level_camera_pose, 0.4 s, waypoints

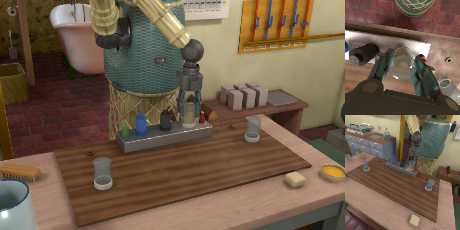R 82 605 1356, 0 100 -1, 96 0 27, 52. Camera 731, 1 42 91, 100 -3 0
R521651589500600499596500527052

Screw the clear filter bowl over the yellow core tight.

R521651589500600499597500524066
